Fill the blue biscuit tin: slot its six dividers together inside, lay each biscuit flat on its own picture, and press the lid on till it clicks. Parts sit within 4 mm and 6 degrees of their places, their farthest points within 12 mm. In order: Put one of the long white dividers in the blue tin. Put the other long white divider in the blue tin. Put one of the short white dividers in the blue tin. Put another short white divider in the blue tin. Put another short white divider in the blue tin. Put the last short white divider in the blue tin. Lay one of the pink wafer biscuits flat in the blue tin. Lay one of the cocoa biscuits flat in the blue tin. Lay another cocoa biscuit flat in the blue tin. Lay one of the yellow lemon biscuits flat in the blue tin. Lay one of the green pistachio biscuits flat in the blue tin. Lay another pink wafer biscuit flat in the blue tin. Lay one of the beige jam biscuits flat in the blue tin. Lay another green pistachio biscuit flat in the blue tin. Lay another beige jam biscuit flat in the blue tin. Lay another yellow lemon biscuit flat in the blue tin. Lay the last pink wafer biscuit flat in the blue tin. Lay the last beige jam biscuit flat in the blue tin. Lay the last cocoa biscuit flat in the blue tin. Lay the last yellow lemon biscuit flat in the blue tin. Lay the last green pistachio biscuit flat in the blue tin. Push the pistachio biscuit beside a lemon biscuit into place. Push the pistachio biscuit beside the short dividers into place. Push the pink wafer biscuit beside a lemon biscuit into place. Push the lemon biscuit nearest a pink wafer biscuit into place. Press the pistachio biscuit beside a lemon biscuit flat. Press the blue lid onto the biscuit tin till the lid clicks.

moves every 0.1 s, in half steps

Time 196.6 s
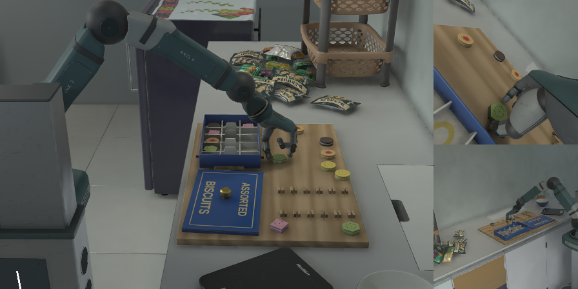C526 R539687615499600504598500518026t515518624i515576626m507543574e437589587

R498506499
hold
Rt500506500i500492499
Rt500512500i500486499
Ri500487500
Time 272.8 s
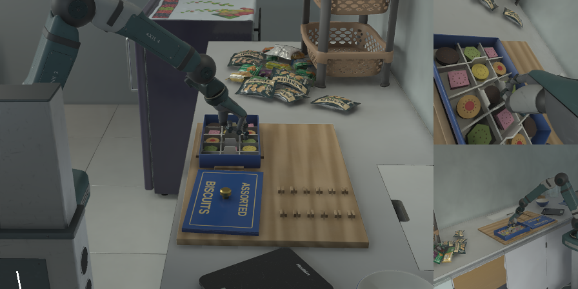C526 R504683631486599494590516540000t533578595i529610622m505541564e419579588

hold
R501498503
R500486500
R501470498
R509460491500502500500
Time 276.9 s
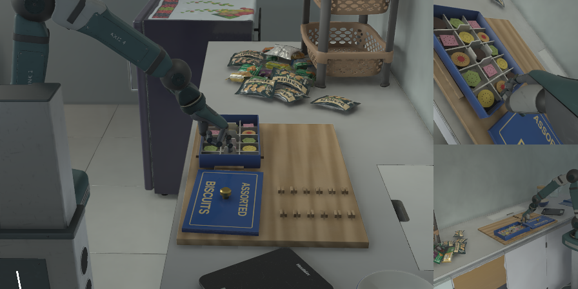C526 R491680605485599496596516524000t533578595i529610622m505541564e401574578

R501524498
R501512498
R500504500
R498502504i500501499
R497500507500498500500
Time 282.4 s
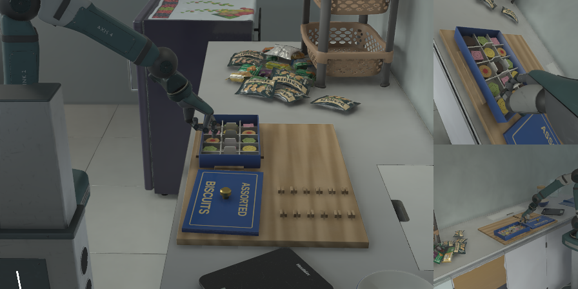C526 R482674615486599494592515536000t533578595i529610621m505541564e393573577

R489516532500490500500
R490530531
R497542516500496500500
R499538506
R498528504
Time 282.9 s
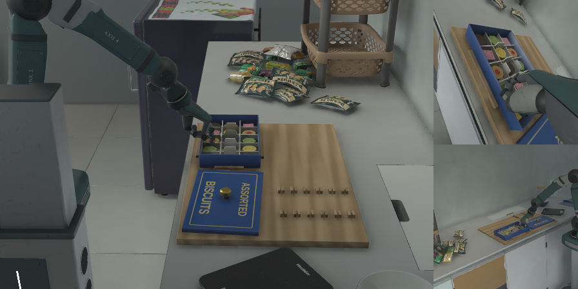C526 R480681620486599493590516540000t533578595i529610621m505541564e398573579

R497514501
hold
R500500496
R499500493500502500500
R502500490
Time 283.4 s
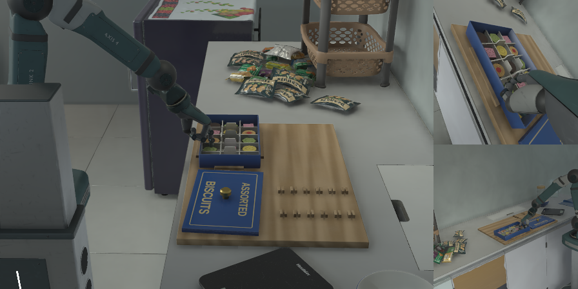C526 R480683619486599494591515540000t533578595i529610621m505541564e398573579

R507500490499504502500
R511500492
R512500493500504500500i500499501
hold
Ri500500501
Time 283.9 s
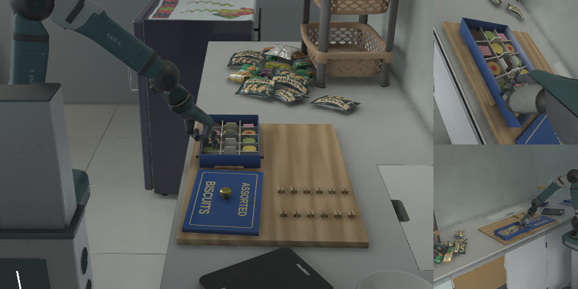C526 R482683617486599494591516537000t533578595i529609622m505541564e399574579

R501500503
R502500505500498500500
R503502508i500501499
R500502509500498500500
hold
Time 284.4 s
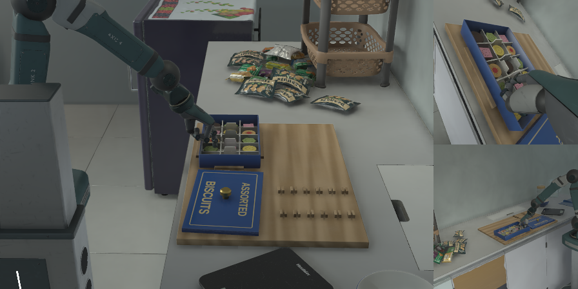C526 R482683619486599494591515539000t533578595i529610621m505541564e400574580

R499498502i500499500
R500486500
R501472498
R499460493
R498458486500504500500
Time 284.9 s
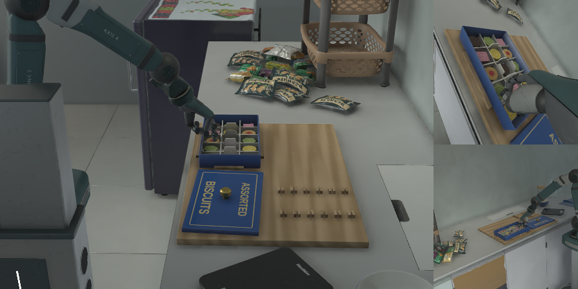C526 R482677618486599494591515538000t533578595i529609621m505541564e397573578

R497470479
R497484479499506502500
R498494486
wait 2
R501500498
hold
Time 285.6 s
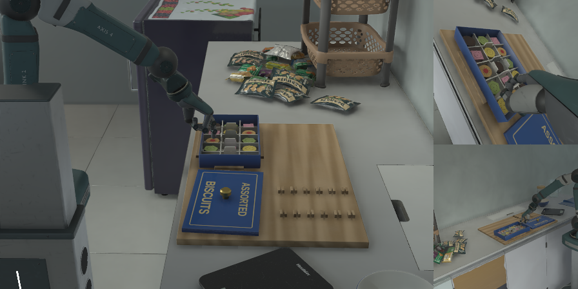C526 R482674615485599494592516535000t533578595i529609621m505541564e393573577

hold
R485508495
R471518491
R475532493
R490540498
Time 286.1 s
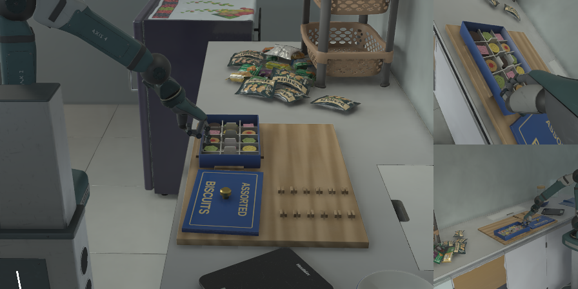C526 R477678613485599494592516535000t533578595i529609621m505541564e391573576

R500538500
R500524500
R498512499
R500504500
R505502503
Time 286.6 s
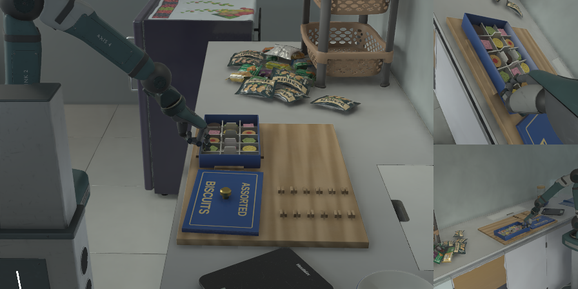C526 R477683613485599494592516535000t533578595i529609621m505541564e394573577

R508500506500498500500i500501500
R510500507
R508500506
R501500507500498500500
R494500508
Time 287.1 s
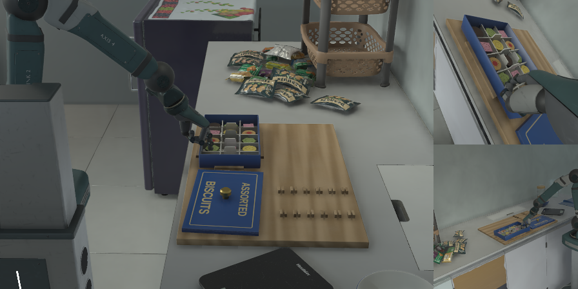C526 R479683615485599494592516537000t533578595i529610621m505541564e396573578

R488500507500496500500
R488500507
Ri500499500
hold
R499502497
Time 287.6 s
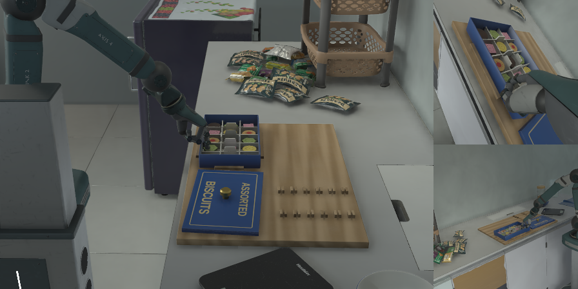C526 R477683616486599494591516538000t533578595i529610621m505541564e395573578

R498500495
R498500490500502500500
R498500490
R501500494500502500500
R501498498
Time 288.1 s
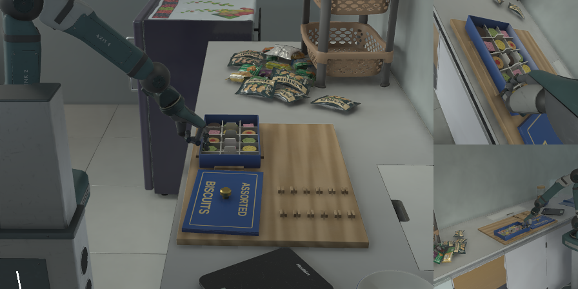C526 R477683614486599494592515537000t533578595i529610621m505541564e394573577

R500486500
R500472500
R509460500
R518460500500502500500
R524470500
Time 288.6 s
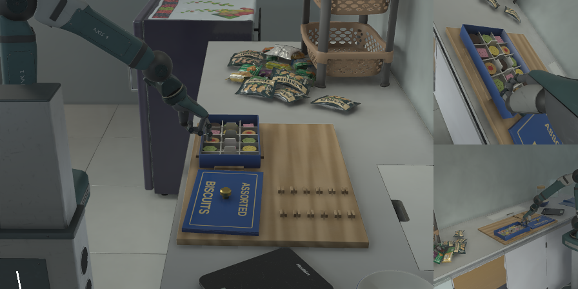C526 R479675614486599494592515536000t533578595i529610621m505541564e391573576

R522484499500502500500
R515494500
hold
hold
hold
R489510508500498500500
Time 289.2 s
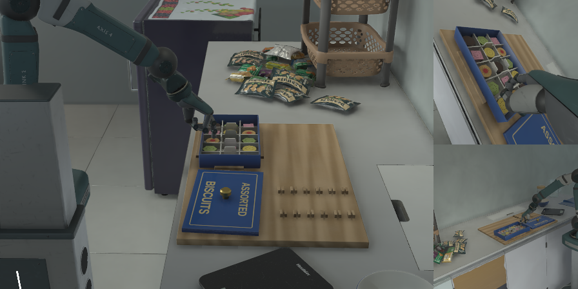C526 R482674615486599494592515536000t533578595i529610621m505541564e392573577

R480522515500494500500
R483534512
R493538506
R499534502
R500524500
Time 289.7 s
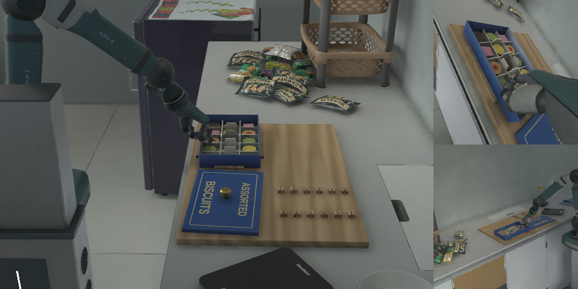C526 R479681617486599494591515538000t533578595i529610621m505541564e395573578

R500512500
hold
R504500502
R508500502
hold
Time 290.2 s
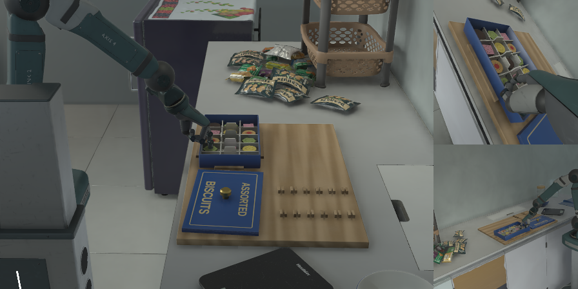C526 R480683617486599494591515538000t533578595i529609621m505541564e397573579

R504496502
R500478500
R501458498
R507454490500504500500
R511462485499506502500
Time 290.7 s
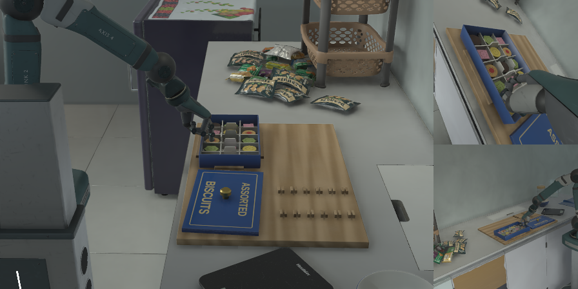C526 R480676616486599494592515537000t533578595i529609621m505541564e393573577

R508480488499504502500
hold
hold
R501500498
hold
hold
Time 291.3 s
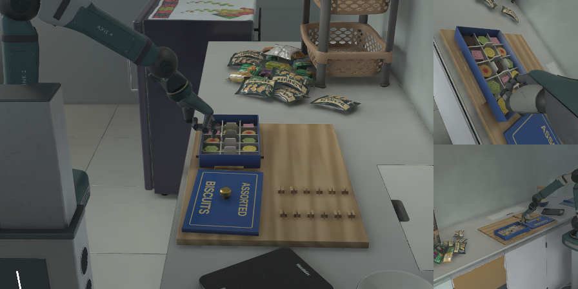C526 R482674615485599494592516536000t533578595i529609621m505541564e393573577

R500502524500494500500
R499504550500488500500
R498506579500480500500
R498506598500476500500
R496506608500476500500
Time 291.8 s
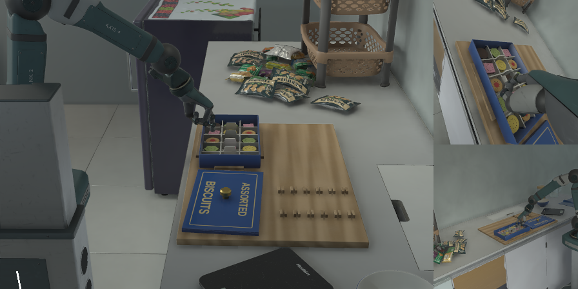C526 R482675628486599492587516547000t533578595i529609621m505541564e398573580

R494510603500478500500
R495522573503486499500
R496536542503492499500
R497538516
R497530507
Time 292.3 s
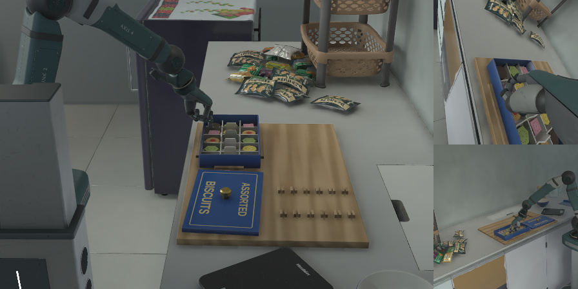C526 R481681644487599491581516557000t533578595i529609621m505541564e406576587

R496516503
R498506499500500500500
R498500495
R500500491500502500500
R499500488
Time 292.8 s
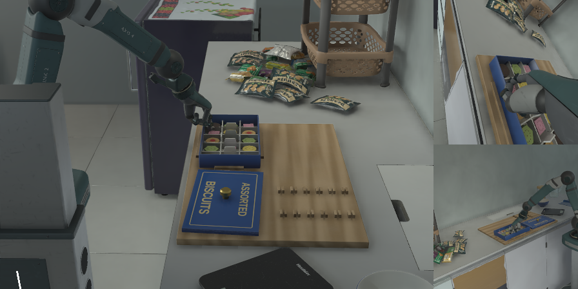C526 R481683643487599491581516557000t533578595i529610621m505541564e407576587

R500500487500502500500
R497500488500502500500
R493500490
R491500491
R493500492
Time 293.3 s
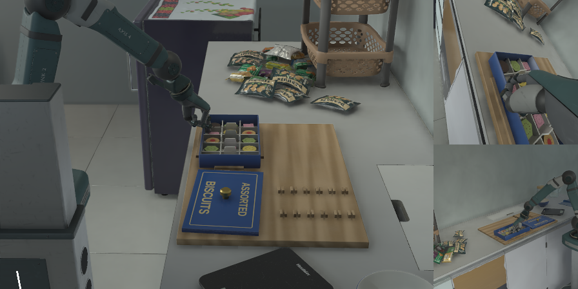C526 R479683640487599491582515555000t533578595i529610621m505541564e405575586

R496500494
hold
R500500504
R500500509
R501500512499498502500
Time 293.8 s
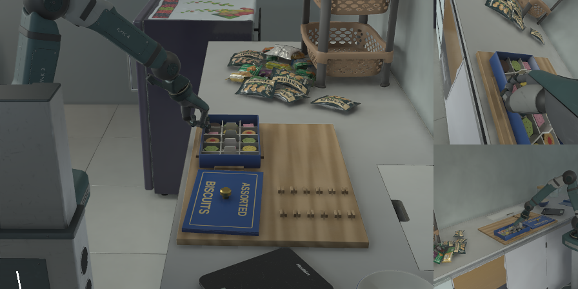C526 R479683641487599491582515555000t533578595i529610621m505541564e405575586

R501500512
R500500509500498500500
R500498504
R499484502
R501468498
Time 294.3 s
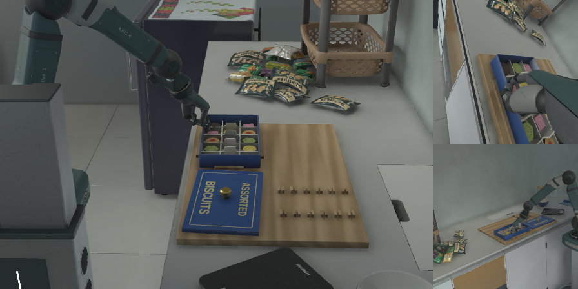C526 R479682642487599491581516556000t533578595i529610621m505541564e405575586

R511460492500504500500
R521462483500506500500
R526472481500508500500
R524484482500506500500
R514494489500504500500
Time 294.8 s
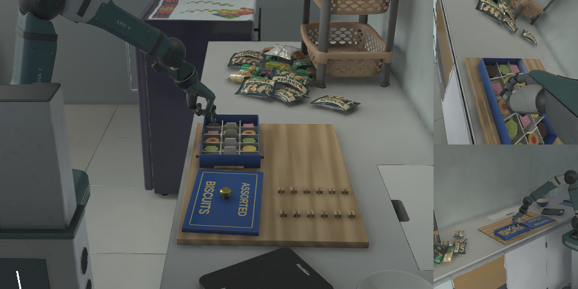C526 R483674639487599492584516553000t533578595i529610621m505541564e403574584

hold
R502500496
R501500498
R500502500
R494512508500498500500
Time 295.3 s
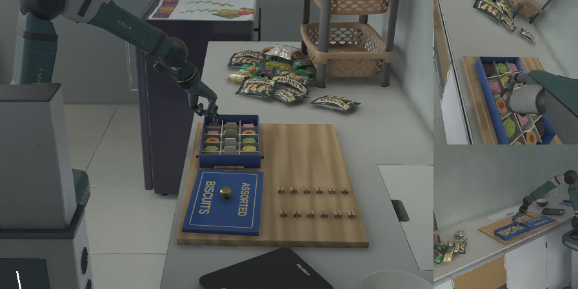C526 R484674638487599492584516552000t533578595i529610621m505541564e403574584

R488524512500496500500
R489534510500496500500
R494538504
R499532502
R500522500
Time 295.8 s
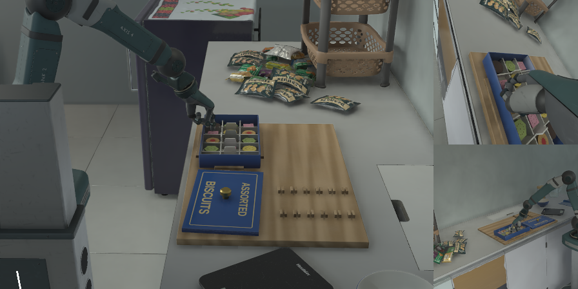C526 R482682640487599491583516554000t533578595i529610621m505541564e406575586

R500512500
hold
R500500504
R501500507500498500500
hold
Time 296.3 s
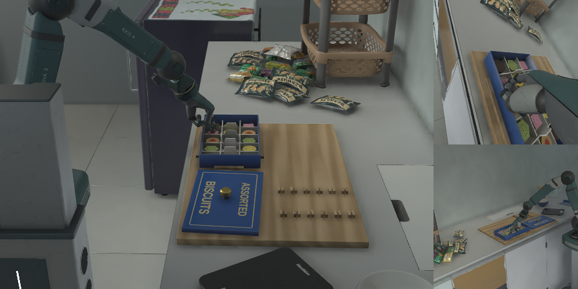C526 R482683641487599491583516554000t533578595i529610621m505541564e407576587

R501496503
R500476500
R501456498
R507454490500504500500
R513464482500506500500
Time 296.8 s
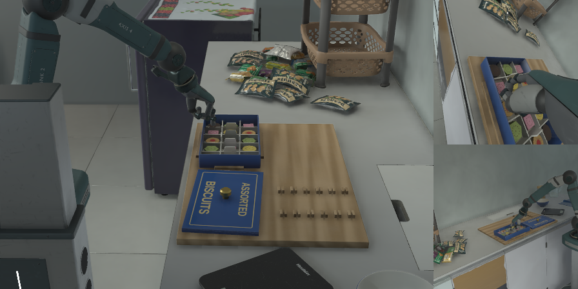C526 R483676640487599492583515554000t533578595i529610621m505541564e404575585

R511482485
hold
hold
R501500498
hold
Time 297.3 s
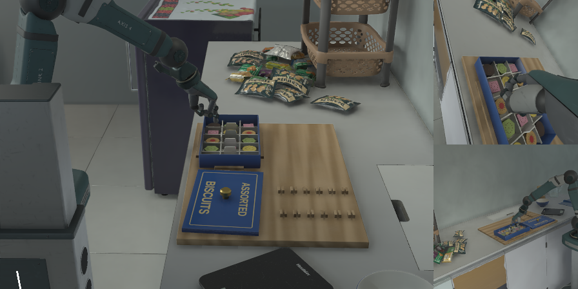C526 R484674638487599492584515552000t533578595i529610621m505541564e403575584

hold
R517502506500502500500
R534506512
R548512516500504500500
R550518515
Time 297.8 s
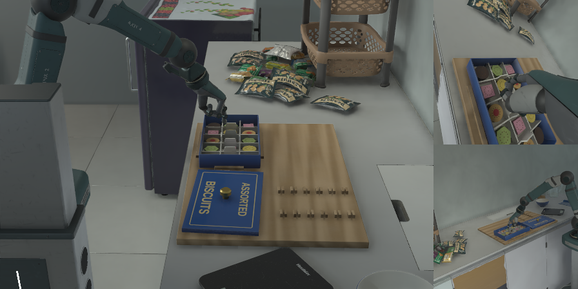C526 R490675640487599492585516551000t533578595i529610621m505541564e408576587

R533528509500502500500
R514538504
R501534498
R499524497
R500510500
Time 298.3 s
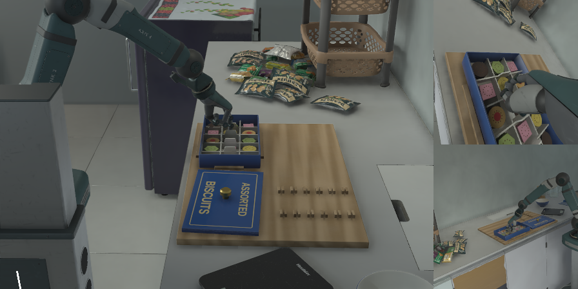C526 R495683641486599492585516550000t533578595i529610621m505541564e415578590

R500504500
R502500496
R504500491500502500500
hold
R502496496
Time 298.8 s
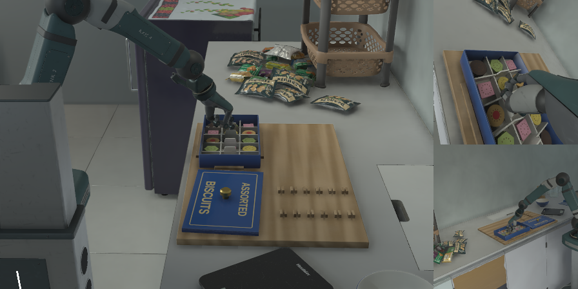C526 R495683640487599492586516549000t533578595i529610621m505541564e415578590

R500478500
R501458498
R506454492500502500500
R512464488500504500500
R511478492
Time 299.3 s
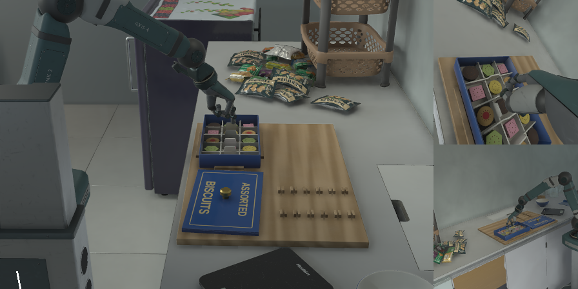C526 R497674639487599493586515548000t533578595i529610621m505541564e412577588

hold
R501500498
hold
hold
hold
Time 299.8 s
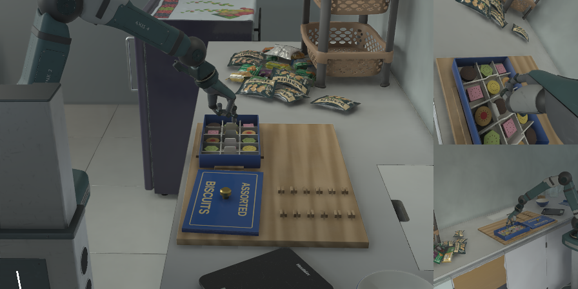C526 R497674639487599492587515548000t533578595i529610621m505541564e412577588

R507492486500504500500
R517480468500508500500
R529468447500514500500
R535462435500516500500
R537460431500518500500
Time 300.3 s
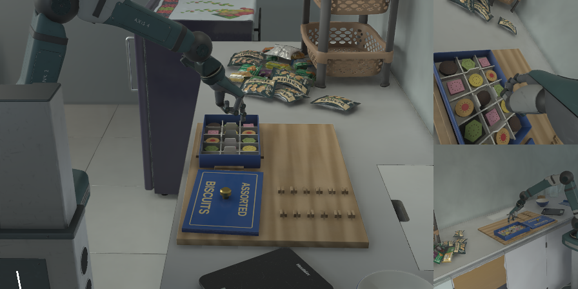C526 R503667628486599494591515539000t533578595i529610621m505541564e411576585

R535462435500516500500
R529470447500512500500
R520480461499508502500
R511490476500504500500
hold
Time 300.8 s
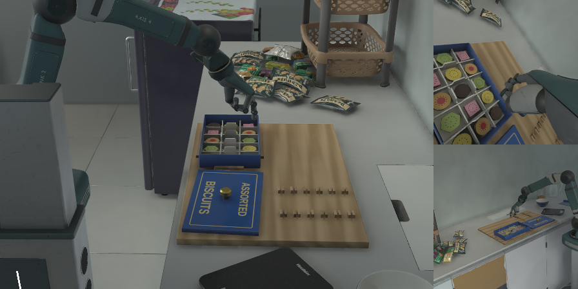C526 R508662618485599495594516531000t533578595i529610621m505541564e411576582

R502500496500500500500
hold
R500500500
R499502502
R496512514500496500500
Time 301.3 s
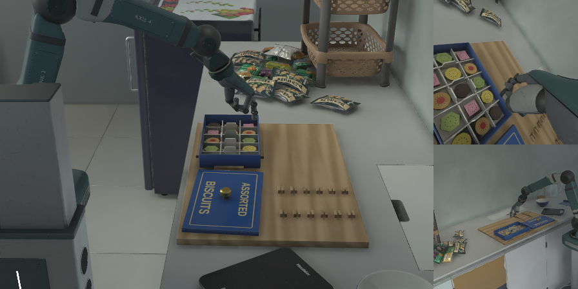C526 R508662618485599495594516531000t533578595i529610621m505541564e411576582

R494526528500494500500
R490542546500490500500
R487552556500488500500
R488556558500488500500
R489554552500490500500
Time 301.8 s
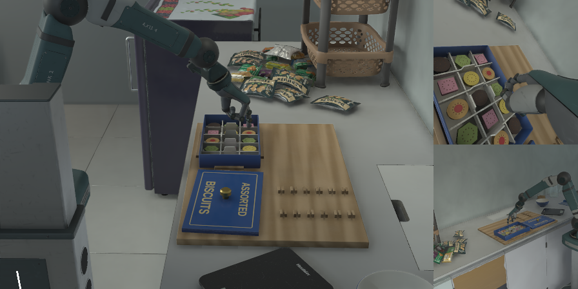C526 R506674630485599493590516539000t533578595i529610621m505541564e415578586

R491550533500492500500
R496544514
R499536502
R500524500
R497512501
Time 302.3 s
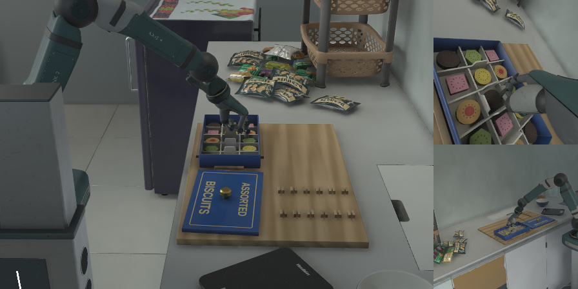C526 R505683633485599493589516542000t533578595i529610621m505541564e420580589

R500504500
R502502496500502500500
R503502493
R502500490500502500500
R503500488500502500500
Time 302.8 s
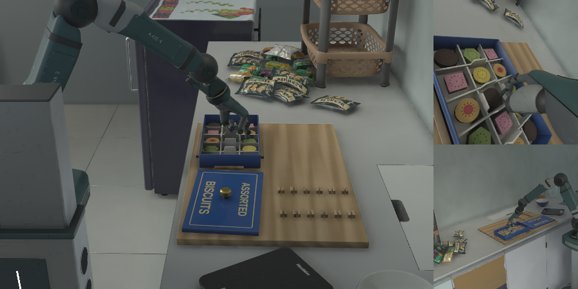C526 R505683631486599493590516541000t533578595i529610621m505541564e420580589

R501500489
R495500491
R492500494
R492500494
hold
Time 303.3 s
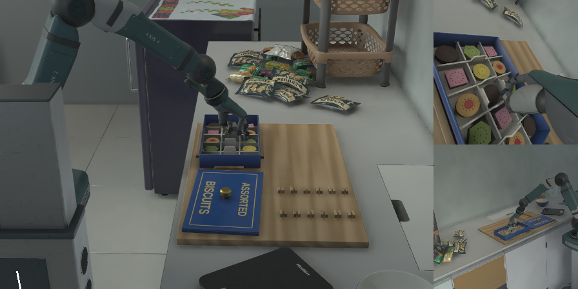C526 R504683630486599493590516540000t533578595i529610621m505541564e419579588

hold
R501500503
R499500506
R500500509
R500500509500498500500
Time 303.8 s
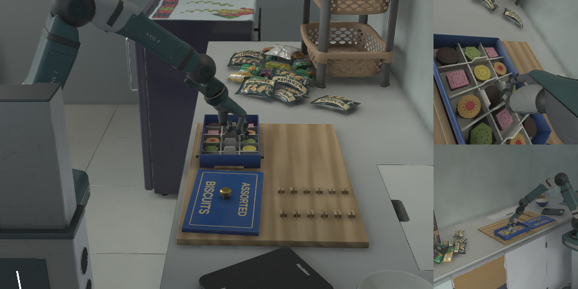C526 R504683631486599494590516540000t533578595i529610621m505541564e419579588

hold
R501498503
R500484500
R501470498
R509460491500502500500
